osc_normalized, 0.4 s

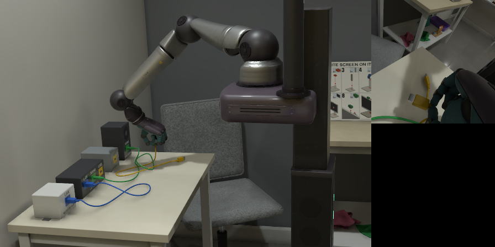R 500 -188 73, 10 -20 -97, -93 -38 -1, 0, tips 17 38 107, 19 53 109, 6 44 68, -10 41 61, -22 40 55. Base. Camera -227 1430 615, 34 -91 -25, -94 -34 -5

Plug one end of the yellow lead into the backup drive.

[0.083, 0.193, -0.062, 0.054, 0.031, 0.778, 1.00, 0.000, -0.013, 0.007, 0.000, 0.013, 0.007, 0.000, -0.001, 0.010, 0.001, 0.001, 0.007, 0.004, -0.007, 0.005, 0.000, 0.000, 0.000]
